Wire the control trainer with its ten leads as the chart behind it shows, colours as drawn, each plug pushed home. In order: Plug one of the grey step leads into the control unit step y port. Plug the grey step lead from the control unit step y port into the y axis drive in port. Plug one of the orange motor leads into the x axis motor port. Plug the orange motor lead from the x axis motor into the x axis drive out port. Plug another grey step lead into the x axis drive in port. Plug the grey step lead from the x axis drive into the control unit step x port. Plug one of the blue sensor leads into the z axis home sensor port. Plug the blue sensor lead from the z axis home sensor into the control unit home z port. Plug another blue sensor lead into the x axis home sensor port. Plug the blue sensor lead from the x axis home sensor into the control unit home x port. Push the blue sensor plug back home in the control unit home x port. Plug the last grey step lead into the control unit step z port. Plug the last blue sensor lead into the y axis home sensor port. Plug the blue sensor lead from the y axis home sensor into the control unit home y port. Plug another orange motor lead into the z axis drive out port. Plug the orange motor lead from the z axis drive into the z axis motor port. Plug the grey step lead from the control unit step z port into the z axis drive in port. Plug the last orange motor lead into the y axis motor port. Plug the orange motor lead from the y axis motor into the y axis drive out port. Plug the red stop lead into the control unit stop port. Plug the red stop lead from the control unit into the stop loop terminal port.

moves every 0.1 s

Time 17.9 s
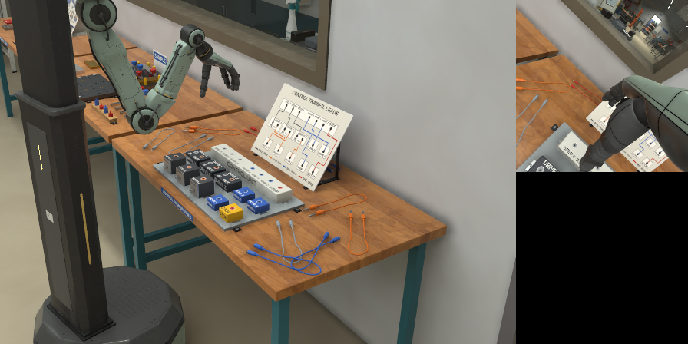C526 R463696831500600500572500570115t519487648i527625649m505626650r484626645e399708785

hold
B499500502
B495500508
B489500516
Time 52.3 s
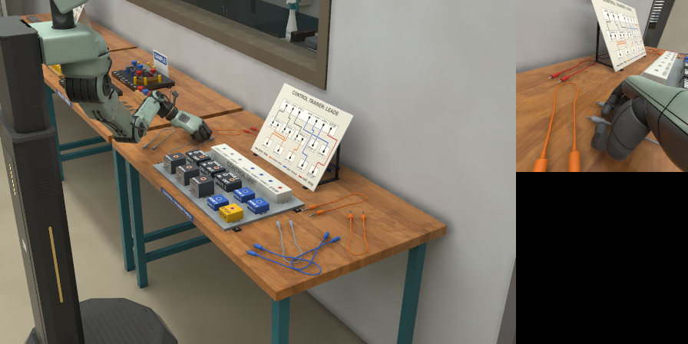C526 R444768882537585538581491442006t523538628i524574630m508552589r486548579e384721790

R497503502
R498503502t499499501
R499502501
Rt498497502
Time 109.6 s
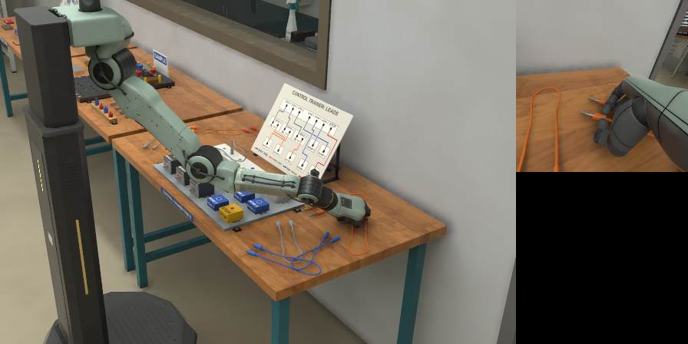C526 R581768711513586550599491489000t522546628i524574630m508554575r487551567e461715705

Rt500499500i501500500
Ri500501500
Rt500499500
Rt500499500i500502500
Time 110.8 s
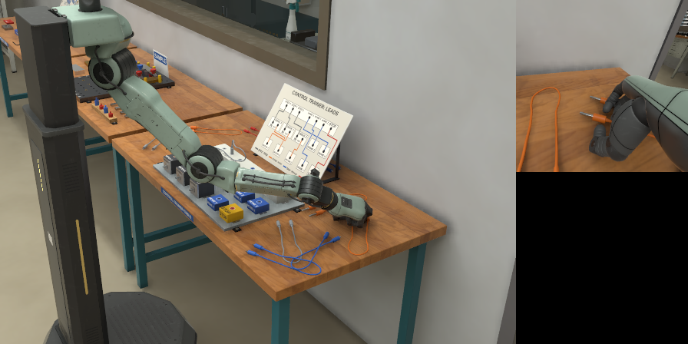C526 R581768711513586550599491489016t523532628i523582630m508552588r487548579e461715705

Rm500500501
R500496500t500501500
R500493500t500503500i500499501
R500489500i500498501
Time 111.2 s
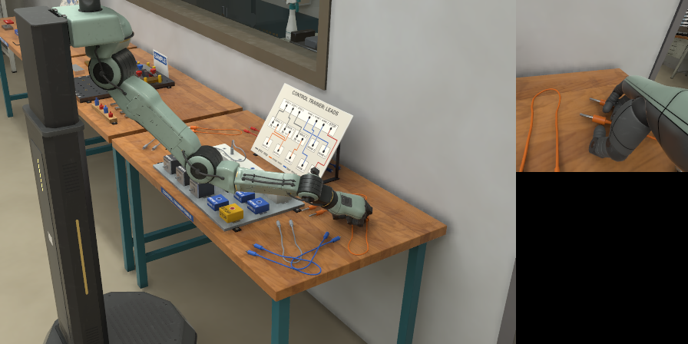C526 R581766711513586550599491489016t522532629i523582630m508552589r487548580e461715705

R500486500i500497500
R500483497
R499484492
R499488488
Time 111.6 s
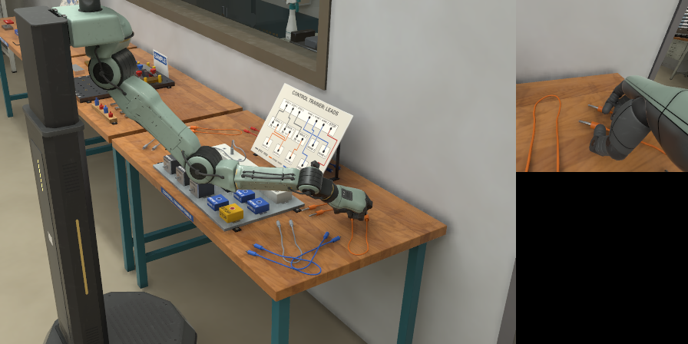C526 R581760709513586550599491489013t523534629i523579630m508552589r487548580e461715704

R499492487
R499496489
R499499491
R500500494
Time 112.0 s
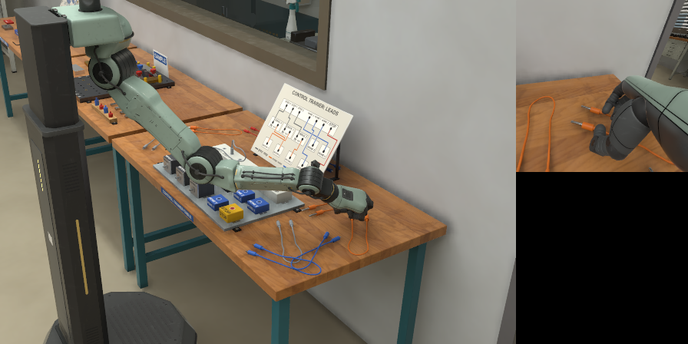C526 R580758704513586550599491489013t523534629i523579630m508552589r487548580e461714702

R500500497
hold
hold
hold
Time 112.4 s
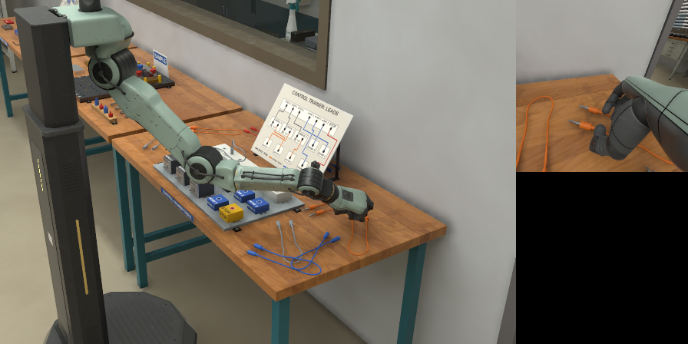C526 R581758704513586550599491489013t523534629i523579630m508552589r487548580e461714701

R501503503500499500500i500498500
R502507507t500499500i500499500
R503511511500498500500t500503499i501496499m500500498r500500498
R503514513500497500500t500502500i500499500m500501500r500500501
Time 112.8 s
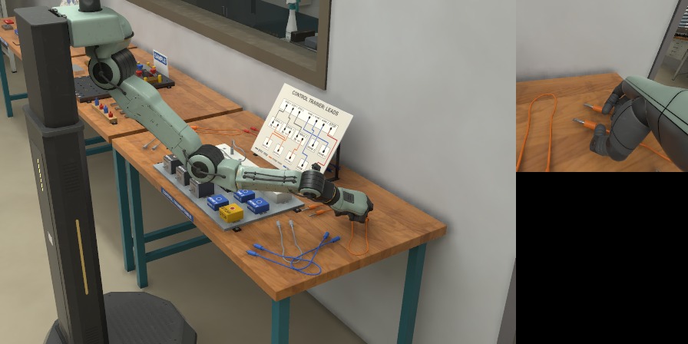C526 R581762707512585551599491492010t523535628i524577630m508552588r487548579e462713702

R503514513t500502499i500498499r500501500
R502513511500498500500t500505498i500495498m500500497r500501497
R501511506t500499500i500500501m499500501r499500500
R500509502t500499501r500499501
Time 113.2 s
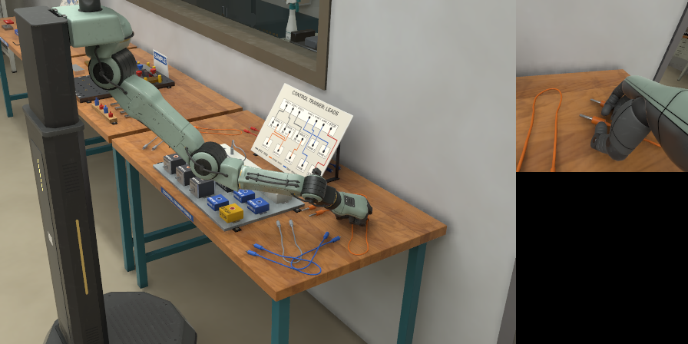C526 R582767711510585551599491494007t523537628i524575630m508552588r486549578e464711703

R498506500
R495504500m500500501
R493503500i500501500
R493503501
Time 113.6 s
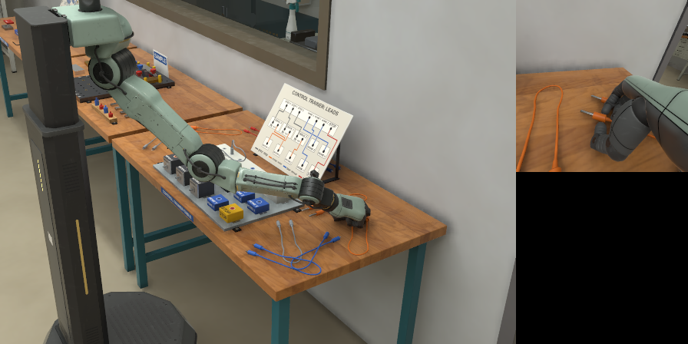C526 R580768711511585551599491494008t523537628i524577631m508552590r487548579e463713703

R495503501t499498501
R496503501
hold
Rt498497502
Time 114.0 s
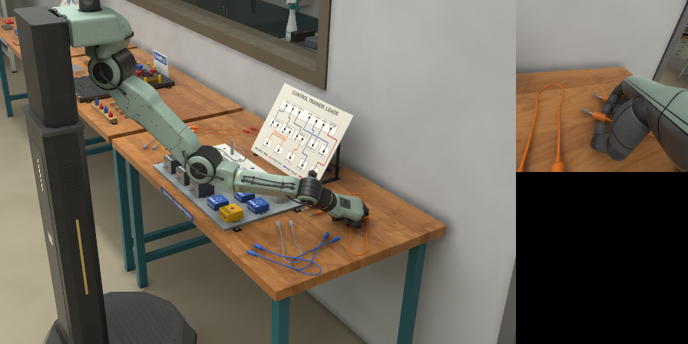C526 R579768711511585551599491494008t523537628i524577631m508552590r487548579e461715704

Rt498496502
hold
Rt499498502i500498500
Rt499502501i500495500
Ri500495500
R499503500t499503501i500495500
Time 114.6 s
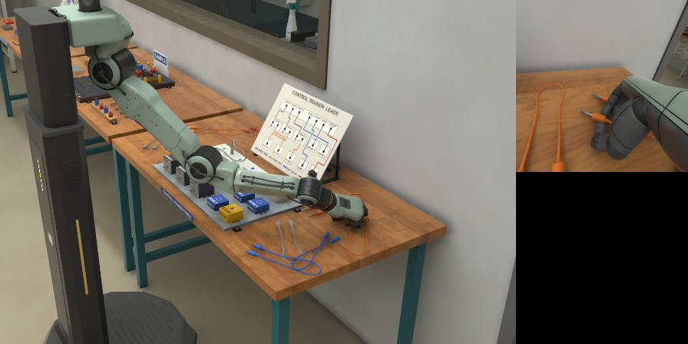C526 R579768711511585551599491494005t523538628i524573631m508552590r487548579e461715704

Ri501495500
Rt499502500i501495500
Rt499499500i500499499
Rt499500499i500498498m500500499
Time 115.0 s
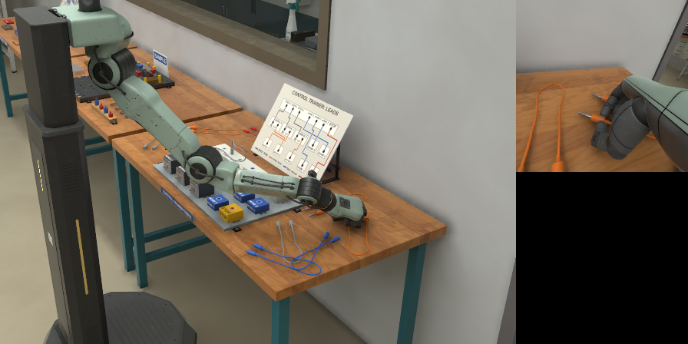C526 R579768711511585551599491494002t523540628i524570631m508552590r487548579e461715704

Rt499502499i500497498m500500496r500500497
Rr500500496
Ri500497499m500500496
Rt499503500m500500496r500500497
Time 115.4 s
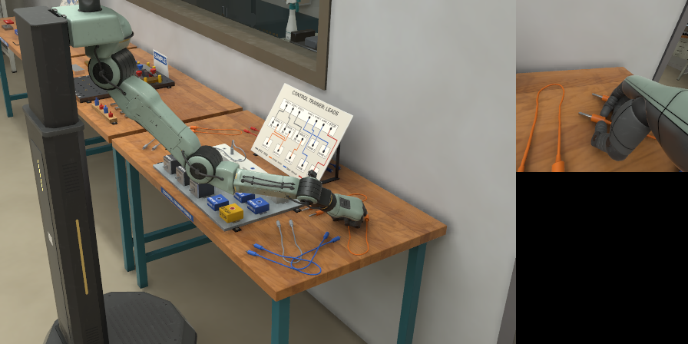C526 R579769711511585551599491494002t523540628i524569630m508553586r487548576e461715704

Rm500500496r500500497
Rt500504499i501496499m500500496r500500497
R500501500t500508497i501492497m500500496r500501497
R500500500t500510496i502490495r500501497
